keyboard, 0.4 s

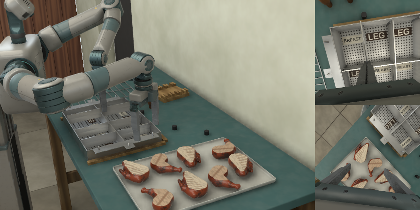R -78 730 1436, 0 100 0, 48 0 88, 128. L -306 860 1931, 0 100 0, 42 0 -91, 2. Base. Camera 929, -2 40 91, 100 5 0

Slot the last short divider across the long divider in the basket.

L> d1 f5 s4 x2
